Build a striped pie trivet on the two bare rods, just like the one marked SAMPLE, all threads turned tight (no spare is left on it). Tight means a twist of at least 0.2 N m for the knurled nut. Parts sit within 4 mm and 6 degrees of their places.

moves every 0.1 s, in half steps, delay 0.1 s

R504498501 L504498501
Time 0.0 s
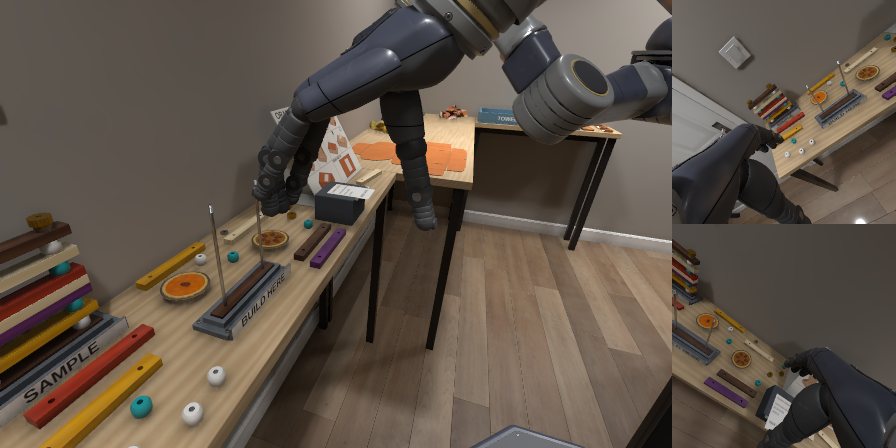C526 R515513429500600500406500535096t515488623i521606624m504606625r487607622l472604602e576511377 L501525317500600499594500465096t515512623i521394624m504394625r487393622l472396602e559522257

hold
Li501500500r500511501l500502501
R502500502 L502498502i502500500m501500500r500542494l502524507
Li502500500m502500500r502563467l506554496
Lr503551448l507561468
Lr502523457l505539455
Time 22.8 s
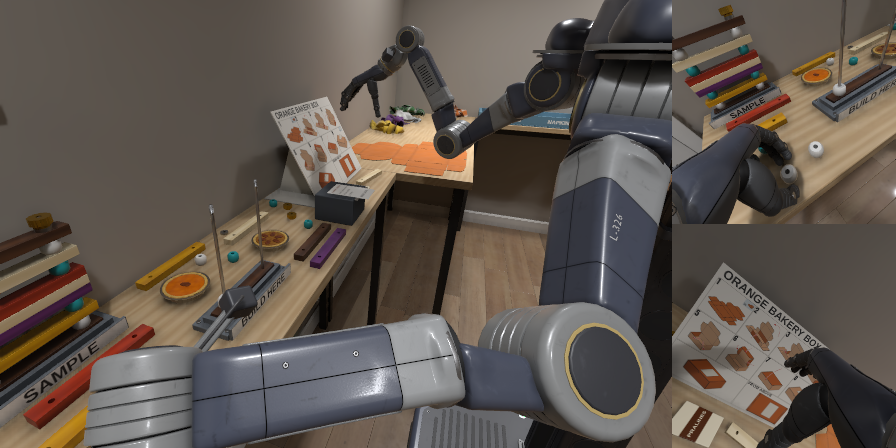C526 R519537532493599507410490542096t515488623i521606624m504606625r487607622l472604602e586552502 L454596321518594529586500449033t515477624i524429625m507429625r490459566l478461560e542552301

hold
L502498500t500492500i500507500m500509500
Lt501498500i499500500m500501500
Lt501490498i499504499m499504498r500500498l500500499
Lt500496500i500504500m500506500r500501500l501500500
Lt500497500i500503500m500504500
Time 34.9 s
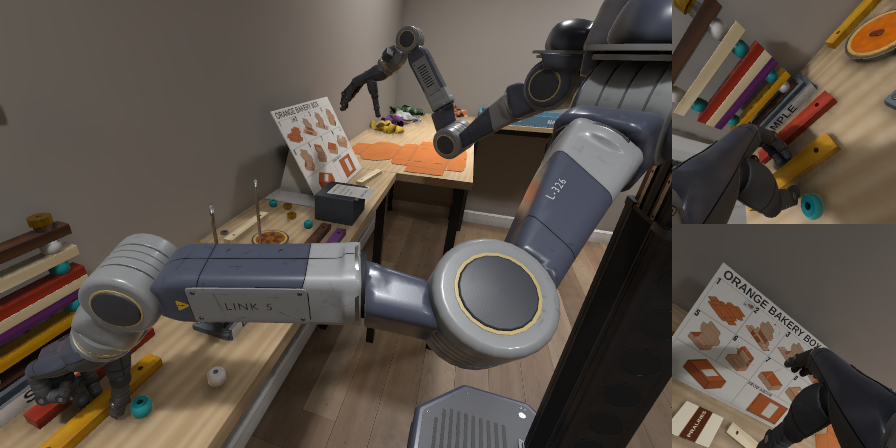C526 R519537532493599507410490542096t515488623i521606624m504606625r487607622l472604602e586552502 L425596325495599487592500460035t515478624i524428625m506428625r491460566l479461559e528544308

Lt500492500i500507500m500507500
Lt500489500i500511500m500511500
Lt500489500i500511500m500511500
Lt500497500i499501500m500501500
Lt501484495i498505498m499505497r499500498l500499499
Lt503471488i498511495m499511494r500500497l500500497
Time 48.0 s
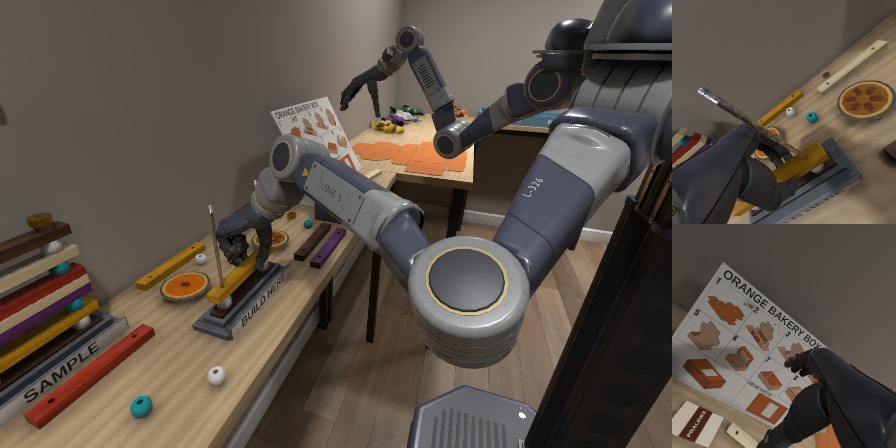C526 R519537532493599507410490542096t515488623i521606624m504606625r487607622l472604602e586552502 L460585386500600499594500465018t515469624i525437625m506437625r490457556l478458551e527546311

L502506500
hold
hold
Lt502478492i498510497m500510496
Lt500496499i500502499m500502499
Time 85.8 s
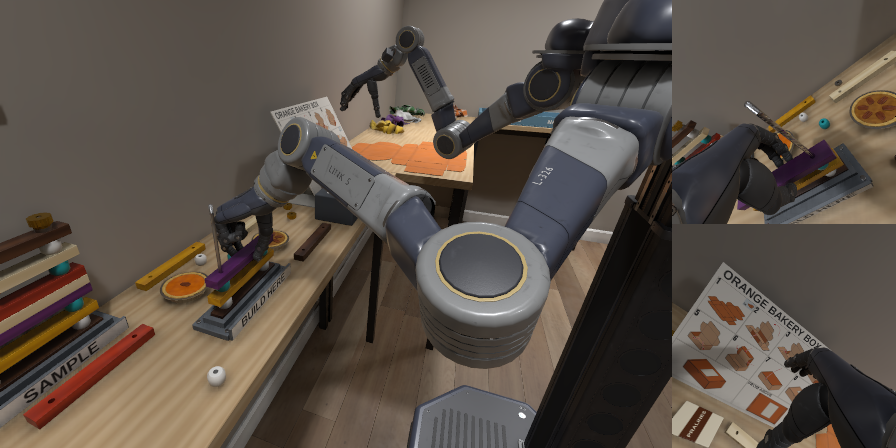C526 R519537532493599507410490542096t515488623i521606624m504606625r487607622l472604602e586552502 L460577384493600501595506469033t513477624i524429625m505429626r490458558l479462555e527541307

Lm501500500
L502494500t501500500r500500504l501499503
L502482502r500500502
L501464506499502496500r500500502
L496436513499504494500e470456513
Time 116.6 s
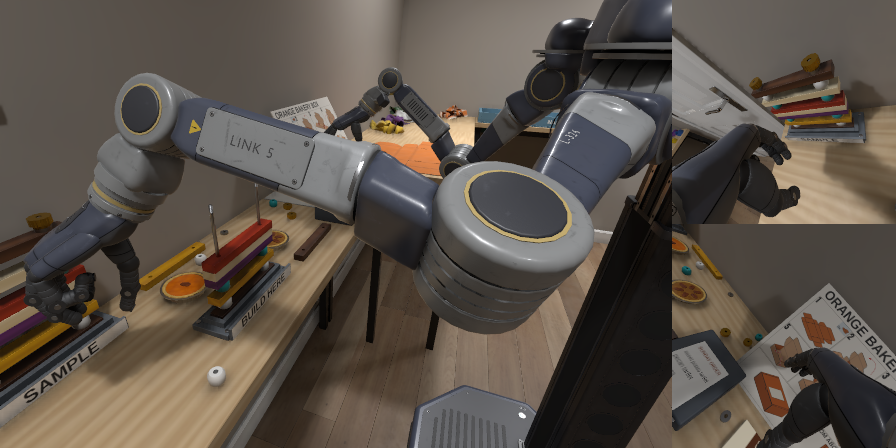C526 R505564505494600502400494500096t515488623i521606624m504606625r487607622l472604602e588566488 L430564331500600500595500530036t515479624i523428626m507428626r490460566l478461559e524527302

L504498499
hold
R502500502
hold
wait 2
B501497498
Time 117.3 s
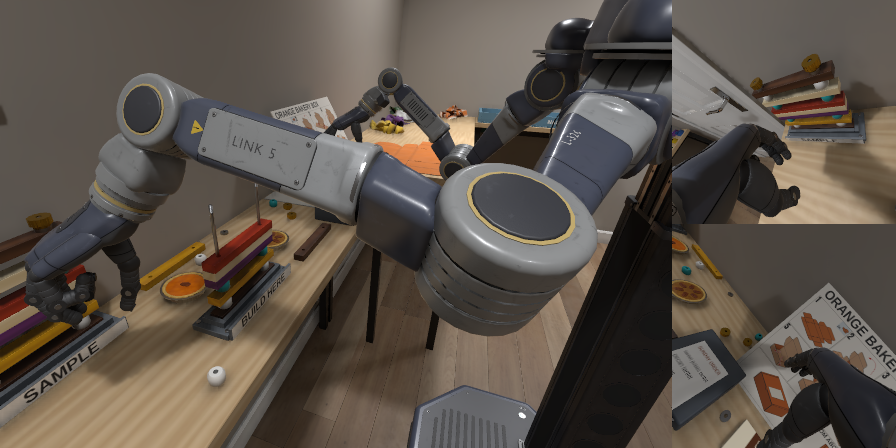C526 R505564505494600502400494500096t515488623i521606624m504606625r487607622l472604602e588566488 L430564331500600500595500530036t515479624i523428626m507428626r490460566l478461559e525527302

B502487491
B503474481
B504460472
R508504515498500500500 B505450465
B505443460
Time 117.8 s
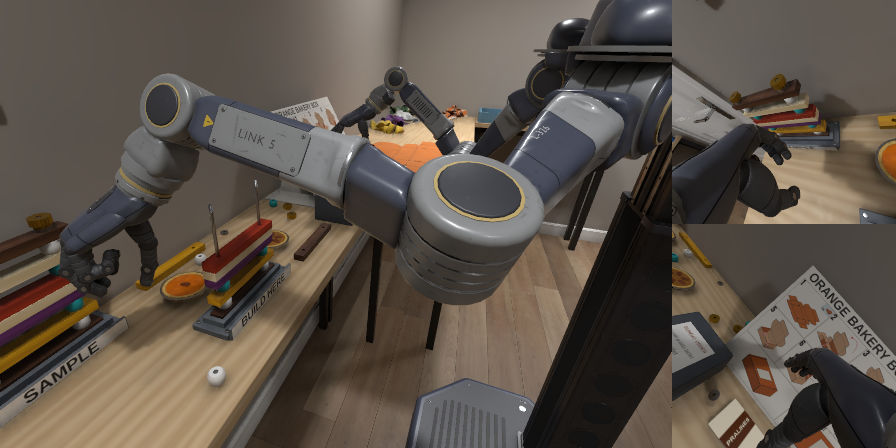C526 R516564524494600503400494507096t515488623i521606624m504606625r487607622l472604602e600566506 L430564356500600501597500524036t515479624i523428626m507428626r490460566l478461559e522527326

B505439457
B506439457
B506443459
B505450463
B504459470
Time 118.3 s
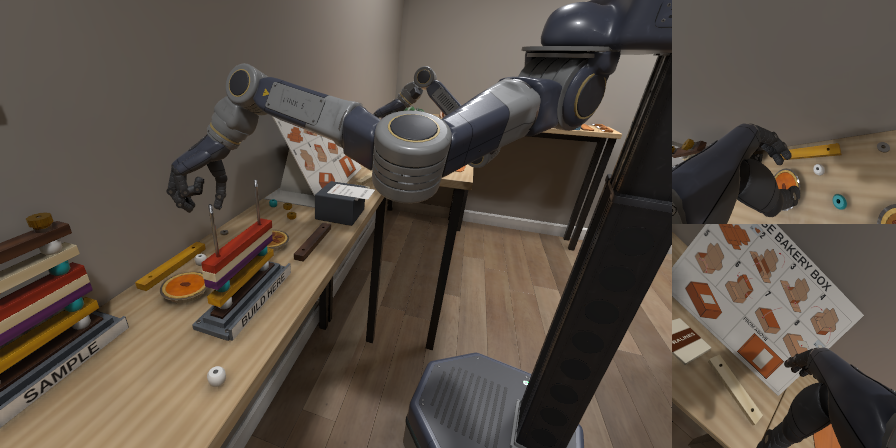C526 R548565570494600503403494522096t515488623i521606624m504606625r487607622l472604602e628566537 L437564417500600500600500508036t515479624i523428626m507428626r490460566l478461559e522527371

B503471479
B501485489
hold
hold
hold
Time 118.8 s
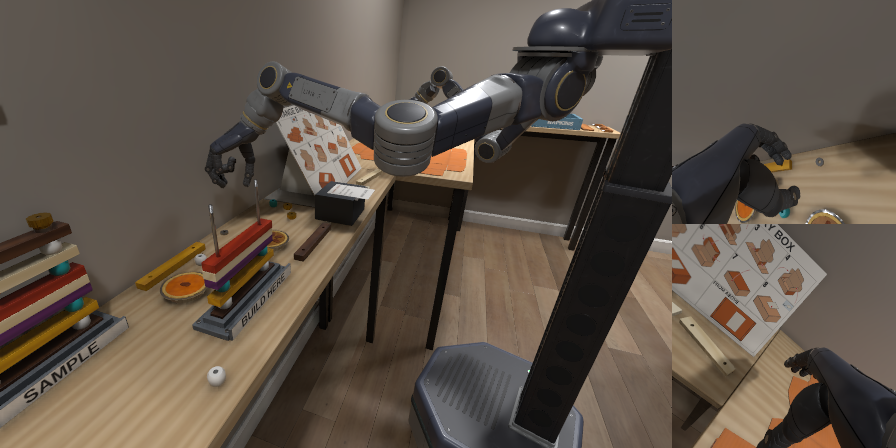C526 R561564584494600503404494527096t515488623i521606624m504606625r487607622l472604602e636566544 L441564437500600500600500503036t515479624i523428626m507428626r490460566l478461559e524527383

R503500504
hold
hold
hold
hold
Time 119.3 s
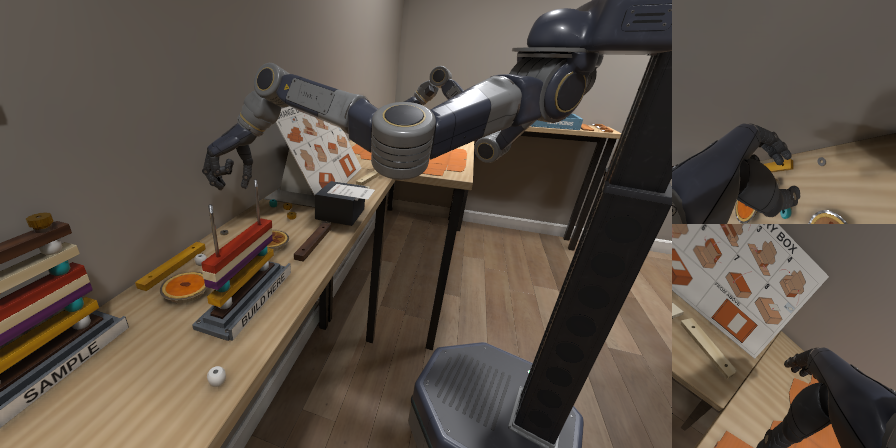C526 R561564584495600503404494528096t515488623i521606624m504606625r487607622l472604602e636566544 L441564437500600500600500502036t515479624i523428626m507428626r490460566l478461559e524527383

hold
hold
L503504493502496500500
L506510485502490500500
L508518474504482501500
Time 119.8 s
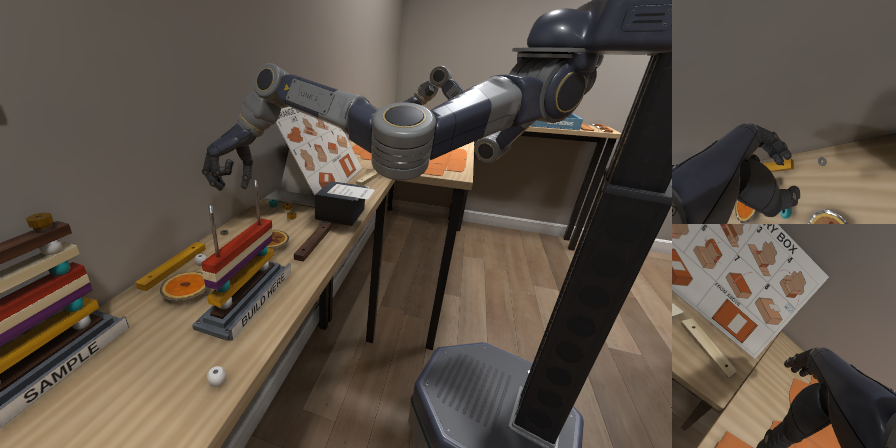C526 R560564583495600503404494527096t515488623i521606624m504606625r487607622l472604602e636566544 L441565436500600501600500505036t515479624i523428626m507428626r490460566l478461559e524528382

L509526464506474501500
L510534456508470501500
L509536454509468503500
L509536452509466503500
L511536454509466503500e518522485
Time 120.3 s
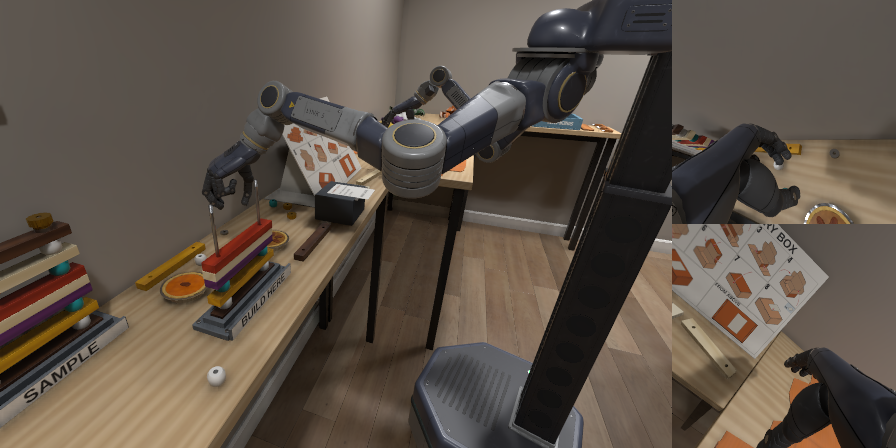C526 R560564583495600503404494527096t515488623i521606624m504606625r487607622l472604602e636566544 L442573425497600507595500530036t515479624i523428626m507428626r490460566l478461559e529535377

L511538454507466503500
L511536454507468503500
L510532458507472503500
L509528464505474505500
L508520474503480504500
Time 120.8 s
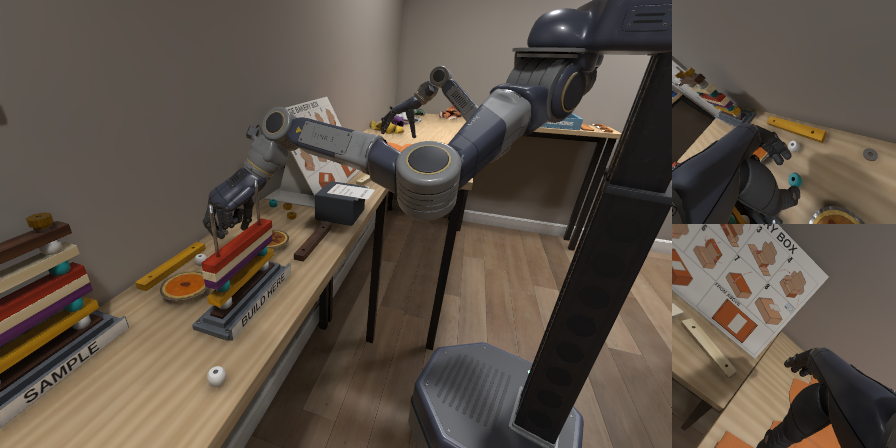C526 R560564583495600503404494527096t515488623i521606624m504606625r487607622l472604602e636566544 L444583413491599513582500557036t515479624i523428626m507428626r490460566l478461559e535542374

L506510485502488502500
L503502493
L504500497
hold
hold
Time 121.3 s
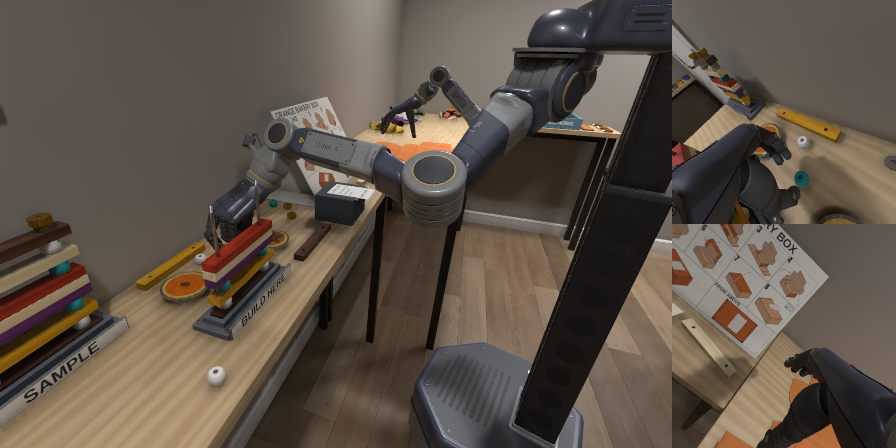C526 R560564583495600503404494527096t515488623i521606624m504606625r487607622l472604602e636566544 L445586410489599513578500563036t515479624i523428626m507428626r490460566l478461559e536543374

hold
hold
L502498502
hold
L502498502
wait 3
L500512502
L499528504
L499538506e498508510
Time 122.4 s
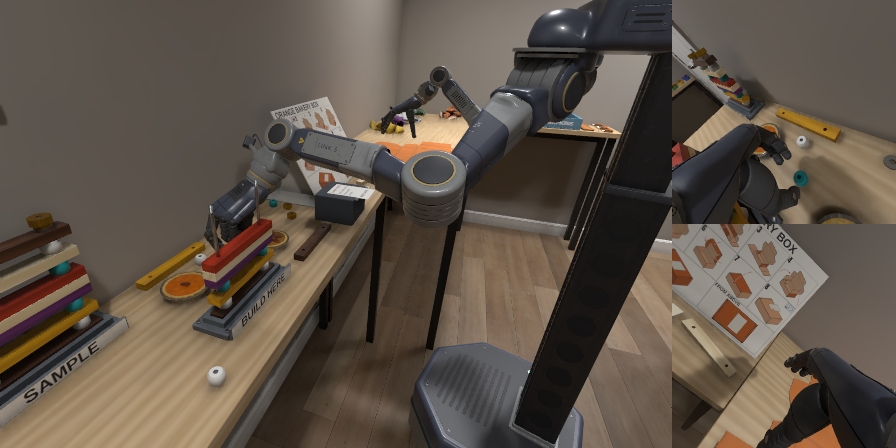C526 R560564583495600503404494527096t515488623i521606624m504606625r487607622l472604602e636566544 L445588411489599513578500563036t515479624i523428626m507428626r490460566l478461559e536544375

L499538506
L499530504
L500518502
L502506502
hold
